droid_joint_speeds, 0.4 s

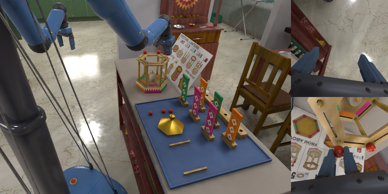R joints -4 39 59 -4 -74 8, 743 -188 1047, 40 -3 -91, 8 100 0, 22. L joints 27 17 96 0 -114 -27, 482 418 1044, 0 0 -100, 0 100 0, 94. Torso joints 845. Base. Camera -376 -631 1535, 72 38 -57, 49 -87 3

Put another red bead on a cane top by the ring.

[0.00, -0.01, -0.05, 0.00, 0.06, 0.01, 0.82, 0.00, 0.00, 0.01, 0.00, 0.00, 0.00, 0.00, 0.000, 0.000, 0.000, 0.000]
